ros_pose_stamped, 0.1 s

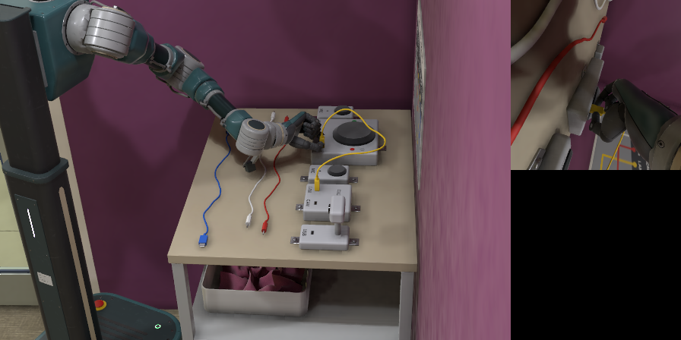R 369 -558 851, 40 -83 -40, 91 40 7, 4, tips 15 34 106, 18 59 109, 6 46 63, -10 43 56, -22 42 50. Base. Camera -1330 -1370 1981, 72 44 -54, 48 -87 -6
pose: {position: {x: 0.3686, y: -0.5577, z: 0.8510}, orientation: {x: 0.473, y: 0.690, z: -0.273, w: 0.475}}
gripper: {position: 0.0040}
thumb: {thumb_x: 0.0151, thumb_y: 0.0335, thumb_z: 0.1064}
index: {index_x: 0.0180, index_y: 0.0593, index_z: 0.1092}
middle: {middle_x: 0.0064, middle_y: 0.0457, middle_z: 0.0626}
ring: {ring_x: -0.0104, ring_y: 0.0435, ring_z: 0.0559}
little: {little_x: -0.0218, little_y: 0.0417, little_z: 0.0504}
base: {forward: 0.0000, left: 0.0000, turn_left: 0.000}

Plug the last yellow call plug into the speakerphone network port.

pose: {position: {x: 0.3683, y: -0.5582, z: 0.8549}, orientation: {x: 0.462, y: 0.697, z: -0.291, w: 0.465}}
gripper: {position: 0.0000}
thumb: {thumb_x: 0.0209, thumb_y: 0.0531, thumb_z: 0.0949}
index: {index_x: 0.0232, index_y: 0.0371, index_z: 0.0928}
middle: {middle_x: 0.0064, middle_y: 0.0457, middle_z: 0.0627}
ring: {ring_x: -0.0106, ring_y: 0.0436, ring_z: 0.0559}
little: {little_x: -0.0213, little_y: 0.0417, little_z: 0.0503}
base: {forward: 0.0000, left: 0.0001, turn_left: 0.000}
